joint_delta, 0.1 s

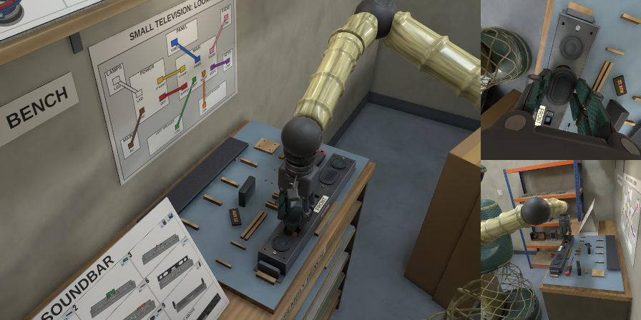R joints 112 35 69 114 105 76 7, 644 -46 119, -1 0 -100, 93 -38 -1, 46. Torso joints 570. Base. Camera 631 727 897, 15 -77 -62, -98 -18 -1

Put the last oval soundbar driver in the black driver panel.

R495498496500494494502491 B500500500
